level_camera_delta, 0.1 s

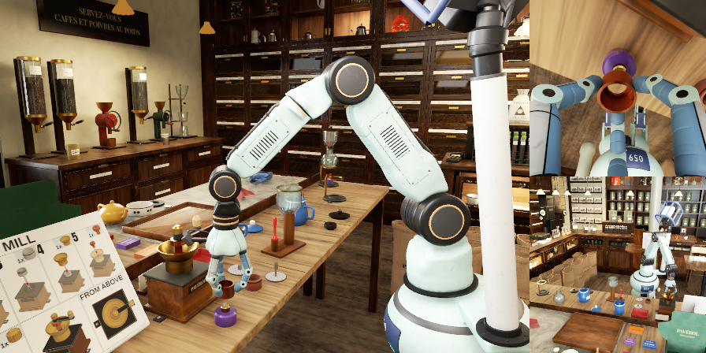R -91 441 843, -1 100 0, 54 1 84, 36, tips 0 -28 147, 22 14 147, -21 12 146. Base. Camera 536, 0 20 98, 100 0 0

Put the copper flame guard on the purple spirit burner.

R497518503500500500485t500512496i487489494m511494495
